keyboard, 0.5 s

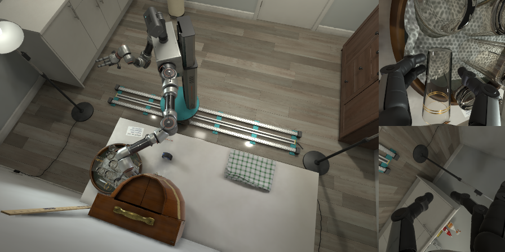R -717 1370 1164, -80 60 -5, -49 -69 -53, 32, tips 0 -26 145, 23 103 129, 0 24 146, -23 101 131. L -457 1423 293, -24 97 6, -77 -23 60, 61, tips 0 40 145, 23 -38 146, 0 -39 146, -23 -103 129. Base. Camera 2272, -3 92 40, 100 3 0

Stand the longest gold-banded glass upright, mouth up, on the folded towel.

R> x1 L> f18
